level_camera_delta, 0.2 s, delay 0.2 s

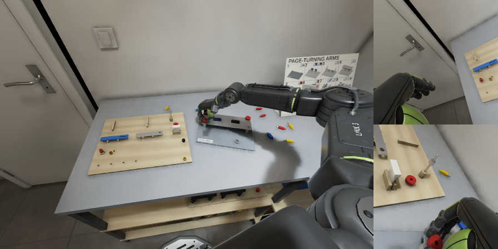R 89 515 531, 0 100 0, -76 0 65, 13, tips 17 32 124, 23 57 125, 4 63 125, -10 43 56, -22 42 50. L -390 196 141, 0 100 0, 39 0 -92, 96, tips 15 12 123, 21 -106 124, 4 -106 125, -13 -107 122, -28 -104 102. Base. Head -23 46. Camera 571, 0 72 70, 100 0 0

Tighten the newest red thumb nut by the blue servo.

R501500502500513500487t503530489i497483493m502483493r500499500l500500500 L499500500 B500500500
